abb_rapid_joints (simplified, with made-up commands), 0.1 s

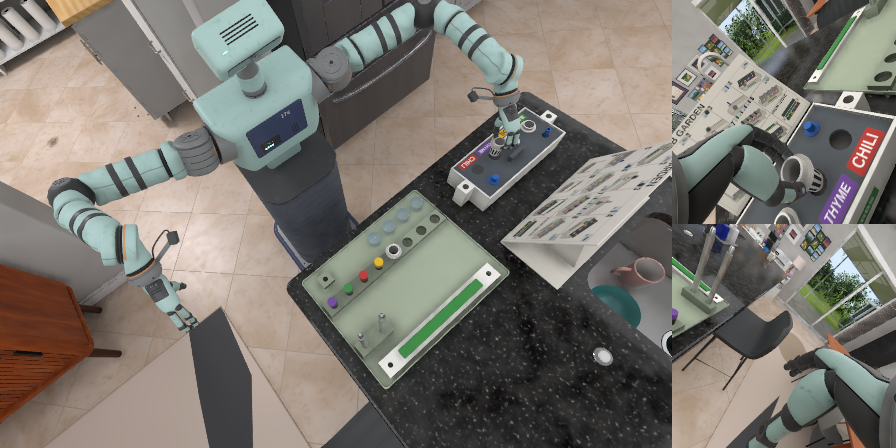R joints 113 116 -88 116 -113 84 -169, 415 -439 1190, 0 0 -100, 98 -18 0, 81, tips 13 -10 103, 18 89 104, 3 90 105. L joints 73 100 -74 88 125 -54 3, 510 496 1060, 0 0 -100, -98 21 0, 28, tips 13 -18 105, 20 -60 106, 5 -57 105. Torso joints 272. Base. Camera 795 -179 1904, -41 15 -90, 59 80 -13
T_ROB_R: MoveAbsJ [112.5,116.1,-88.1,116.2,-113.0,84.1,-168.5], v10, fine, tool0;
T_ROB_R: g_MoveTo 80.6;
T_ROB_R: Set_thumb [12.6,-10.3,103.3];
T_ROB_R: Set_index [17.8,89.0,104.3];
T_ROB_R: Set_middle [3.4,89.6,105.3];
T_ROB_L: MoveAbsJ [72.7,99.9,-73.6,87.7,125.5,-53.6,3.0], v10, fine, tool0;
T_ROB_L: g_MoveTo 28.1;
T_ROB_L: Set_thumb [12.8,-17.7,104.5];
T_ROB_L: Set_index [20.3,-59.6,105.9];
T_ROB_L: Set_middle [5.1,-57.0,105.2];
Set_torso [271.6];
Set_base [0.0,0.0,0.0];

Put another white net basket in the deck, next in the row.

T_ROB_L: MoveAbsJ [71.1,99.7,-73.8,88.0,124.3,-50.1,1.5], v80, fine, tool0;
T_ROB_L: g_MoveTo 13.2;
T_ROB_L: Set_thumb [14.8,-30.6,101.6];
T_ROB_L: Set_index [19.1,-51.6,103.9];
T_ROB_L: Set_middle [5.0,-53.0,103.8];
Set_base [-0.1,-0.1,0.0];
